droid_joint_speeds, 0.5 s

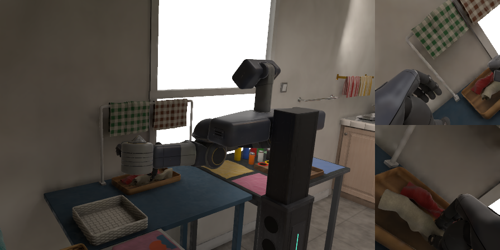R joints -11 73 -96 43 26 -48 79, 681 108 51, 29 3 -96, 95 11 29, 0, tips 15 33 124, 19 49 125, 4 47 124, -13 47 122, -28 49 109. L joints 91 97 -98 116 45 -19 52, 514 318 243, 50 -9 -86, -85 15 -50, 42, tips 15 -18 124, 21 -75 125, 4 -76 125, -13 -76 121, -28 -77 110. Torso joints 563. Base. Camera -689 894 706, 78 -59 -22, -59 -80 4

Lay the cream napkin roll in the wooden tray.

[-0.16, -0.06, 0.05, -0.41, 0.02, 0.25, -0.08, 1.00, 0.000, 0.000, 0.000, 0.000, 0.000, 0.000, 0.000, 0.000, 0.000, 0.000, 0.000, 0.000, 0.000, 0.000, 0.000, 0.00, 0.00, 0.00, 0.00, 0.00, 0.00, 0.00, 0.56, 0.000, 0.000, 0.000, 0.000, 0.000, 0.000, 0.000, 0.000, 0.000, 0.000, 0.000, 0.000, 0.000, 0.000, 0.000, 0.000, 0.000, 0.000, 0.000]
